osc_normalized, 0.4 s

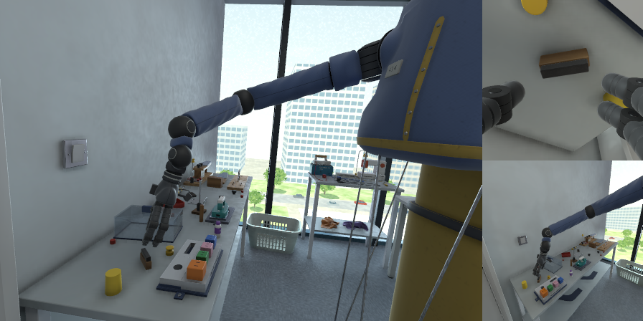R 858 -142 104, 31 12 -94, -26 96 3, 74, tips 0 -49 177, 15 47 178, -15 47 178. Base. Camera 700 582 464, -16 -98 -15, -99 15 7

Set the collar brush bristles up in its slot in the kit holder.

[0.071, 0.027, -0.054, 0.011, 0.096, 0.039, 0.03, 0.000, 0.000, 0.000, 0.000, 0.000, 0.000, 0.000, 0.000, 0.000, 0.000, 0.000, 0.000]
